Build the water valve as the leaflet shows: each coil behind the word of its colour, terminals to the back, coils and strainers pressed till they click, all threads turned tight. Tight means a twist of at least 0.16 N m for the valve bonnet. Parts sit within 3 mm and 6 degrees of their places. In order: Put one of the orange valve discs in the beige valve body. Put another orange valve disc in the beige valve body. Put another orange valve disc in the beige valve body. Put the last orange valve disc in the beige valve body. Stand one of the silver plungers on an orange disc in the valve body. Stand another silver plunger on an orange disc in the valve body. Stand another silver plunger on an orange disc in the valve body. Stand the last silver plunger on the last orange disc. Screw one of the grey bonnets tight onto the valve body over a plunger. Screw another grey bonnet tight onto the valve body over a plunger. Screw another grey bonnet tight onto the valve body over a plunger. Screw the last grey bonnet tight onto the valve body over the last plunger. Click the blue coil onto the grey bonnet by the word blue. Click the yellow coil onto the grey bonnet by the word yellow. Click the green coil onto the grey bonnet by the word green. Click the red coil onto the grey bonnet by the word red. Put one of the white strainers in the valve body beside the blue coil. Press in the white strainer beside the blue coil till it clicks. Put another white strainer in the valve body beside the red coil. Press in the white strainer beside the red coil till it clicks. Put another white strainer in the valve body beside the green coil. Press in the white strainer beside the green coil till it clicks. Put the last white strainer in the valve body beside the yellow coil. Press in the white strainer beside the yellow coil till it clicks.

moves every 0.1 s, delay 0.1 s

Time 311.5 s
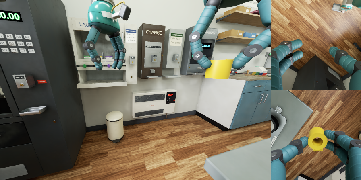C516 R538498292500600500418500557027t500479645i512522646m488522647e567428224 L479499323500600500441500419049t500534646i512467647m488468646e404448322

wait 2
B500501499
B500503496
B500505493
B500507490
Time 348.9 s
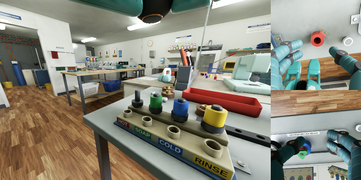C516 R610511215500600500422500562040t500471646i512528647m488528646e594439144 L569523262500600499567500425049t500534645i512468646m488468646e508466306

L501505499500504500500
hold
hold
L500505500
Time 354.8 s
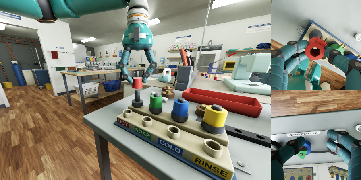C516 R610511215500600500422500562040t500471646i512528647m488528646e594439144 L501511323500600500600500490024t500521645i512479647m488481647e427456334

L500505500
L500505500
L500505500
L500506500
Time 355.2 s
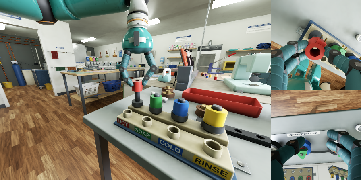C516 R610511215500600500422500562040t500471646i512528647m488528646e594439144 L501513323500600500599500490023t500520645i512479646m488481646e427457334

L500507500
L499509500
L499510500
L499510500
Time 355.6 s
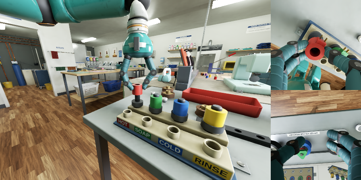C516 R610511215500600500422500562040t500471646i512528647m488528646e594439144 L501517323500600500599500490023t500520645i512479646m488481646e427458334

L499510500
L499509500
L499507500
L499505500
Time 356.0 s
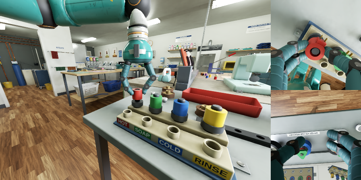C516 R610511215500600500422500562040t500471646i512528647m488528646e594439144 L501521323500600500599500490023t500521645i512479646m488481646e427460335

L499504500
L499505500
L499506500
L499507500
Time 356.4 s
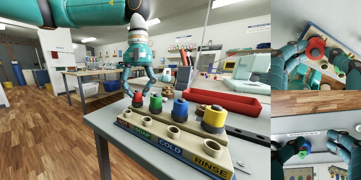C516 R610511215500600500422500562040t500471646i512528647m488528646e594439144 L501523323500600500599500490023t500521645i512479646m488481646e427461335

L499509500
L499511500
L499513500
L499515500
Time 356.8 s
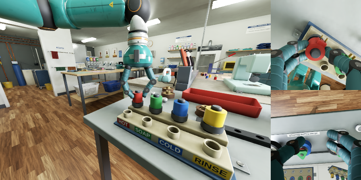C516 R610511215500600500422500562040t500471646i512528647m488528646e594439144 L502523323501600501599500490023t500521644i512479646m488481645e427461335

L499516500
hold
hold
L498507500i500521493
L498501500t500480492i500516495m500516495
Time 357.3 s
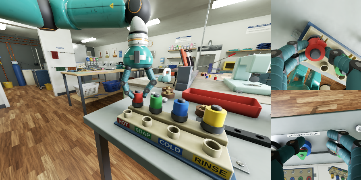C516 R610511215500600500422500562040t500471646i512528647m488528646e594439145 L502524324500600501599500490023t500521644i512479645m488481645e427461335

L499500500t500493498i500506499m500505499
Lt500501500i500499500m500499500
Lt500502500i500498500m500498500
Lt500502500i500497500m500497500
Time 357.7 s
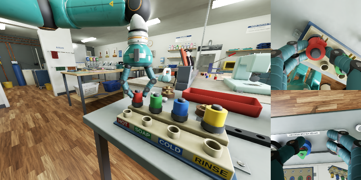C516 R610510215500600500422500562040t500471646i512528647m488528646e594439144 L501523323500600500599500490027t500523645i512478646m488480646e427461335

Lt500502500i500496500m500496500
Lt500502500
hold
Lm500498500
Lt500502500i500498500m500497500
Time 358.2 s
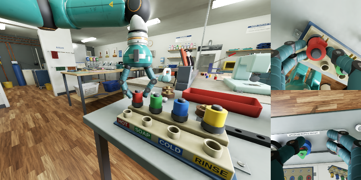C516 R610510215500600500422500562040t500471646i512528647m488528646e594439144 L501523323500600500599500490034t500526645i512474646m488476646e427461335

L500500500m500497501
L500496500t500502501m500497501
L500491500t500502501i500499501
L500486500
L502482500
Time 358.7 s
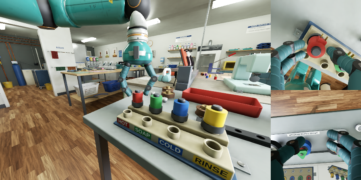C516 R610510215500600500422500562040t500471646i512528647m488528646e594439144 L501520323500600500599500490039t500529645i512472646m488473647e427460335

L509479499500506500500
L518480498500514500500e519494503
L533486497500520500500e535498505
L547492496500525500500
